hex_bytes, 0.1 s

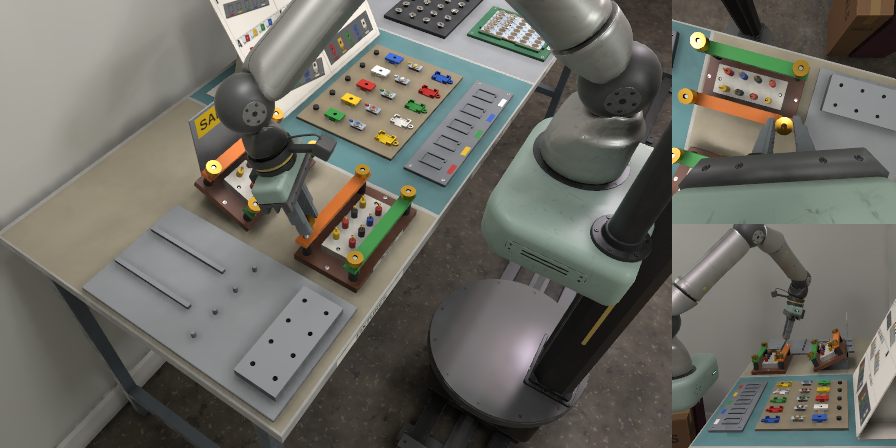R -35 659 560, 34 94 -8, -23 1 -97, 25. Base. Camera 755, 1 77 64, 100 -2 0

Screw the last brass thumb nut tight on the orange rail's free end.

7FC800809800800800D42800800800
